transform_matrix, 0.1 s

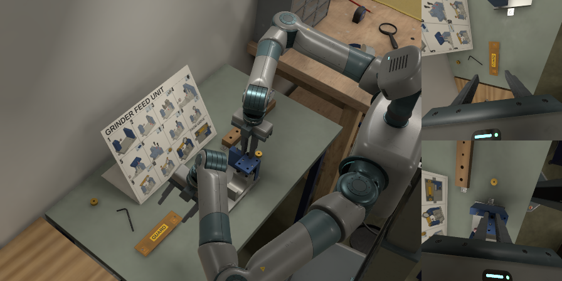R 450 55 125, 0 0 -100, -99 12 0, 19. L 527 410 188, 37 14 -92, -93 1 -37, 77. Camera 72 1131 1487, 28 -59 -76, -88 -48 4
right matrix: -0.118 -0.993 0.000 0.450 -0.993 0.117 0.004 0.055 -0.004 0.001 -1.000 0.125; gripper: 0.019
left matrix: 0.038 -0.929 0.369 0.527 -0.990 0.014 0.137 0.410 -0.132 -0.370 -0.919 0.188; gripper: 0.077

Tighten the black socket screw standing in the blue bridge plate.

right matrix: -0.110 -0.994 -0.001 0.450 -0.994 0.110 0.003 0.055 -0.003 0.002 -1.000 0.125
